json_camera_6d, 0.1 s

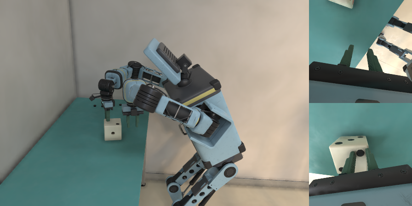R -285 91 1487, -4 92 38, -38 -37 85, 27. L -120 121 1352, -4 92 39, 97 -6 25, 36. Base. Camera 786, 5 -92 -39
{"right": {"position": [-0.285, 0.091, 1.487], "rotation": [-0.925, 0.110, -0.364, -0.378, -0.369, 0.849], "gripper": 0.027}, "left": {"position": [-0.120, 0.121, 1.352], "rotation": [-0.250, -0.385, 0.888, 0.967, -0.061, 0.246], "gripper": 0.036}, "base": [0.000, 0.000, 0.000]}

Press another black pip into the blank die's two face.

{"right": {"position": [-0.284, 0.091, 1.487], "rotation": [-0.926, 0.110, -0.362, -0.376, -0.369, 0.850], "gripper": 0.034}, "left": {"position": [-0.120, 0.121, 1.352], "rotation": [-0.250, -0.385, 0.888, 0.967, -0.061, 0.246], "gripper": 0.036}, "base": [0.000, 0.000, 0.000]}
